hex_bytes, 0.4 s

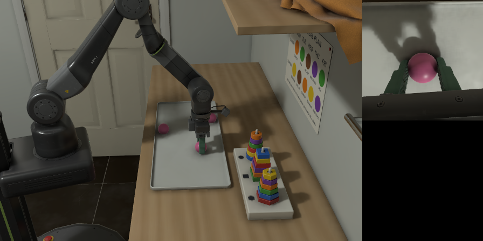R 50 796 1189, 0 100 0, 9 0 -100, 41. Base. Camera 1619, -1 50 87, 100 3 0

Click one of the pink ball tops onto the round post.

8DF87E5558007FC847B91800800800
